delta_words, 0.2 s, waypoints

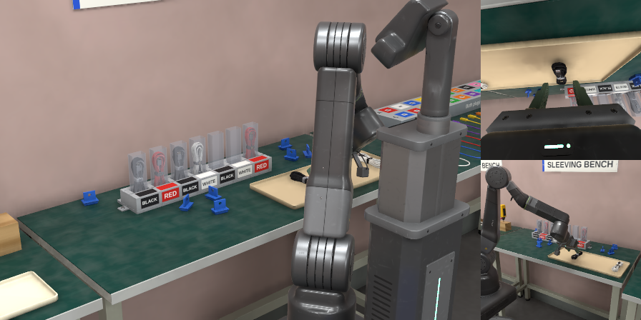R 210 677 1733, -44 71 55, -78 0 -62, 48. Base. Camera 739, 0 35 94, 100 1 0

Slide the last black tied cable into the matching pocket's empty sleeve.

R right 1 down 30 B500500500
